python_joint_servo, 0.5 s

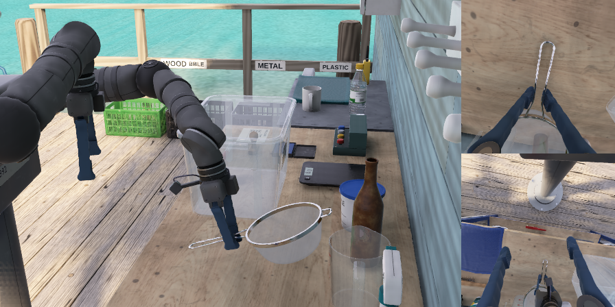R joints 115 34 -79 125 -99 121 -139, 327 -94 269, 0 0 -100, -20 98 0, 124. L joints 99 6 -106 74 -112 81 -141, 627 -56 60, 24 -8 -97, 13 99 -5, 17. Camera 730 -1185 729, -8 92 -37, 100 8 -2
right.servo_j([2.013, 0.601, -1.383, 2.177, -1.736, 2.105, -2.419])
right.gripper.move(0.124)
left.servo_j([1.723, 0.105, -1.851, 1.295, -1.953, 1.409, -2.466])
left.gripper.move(0.017)

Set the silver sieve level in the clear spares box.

left.servo_j([1.930, 0.132, -1.798, 1.272, -1.831, 1.593, -2.566])
left.gripper.move(0.000)
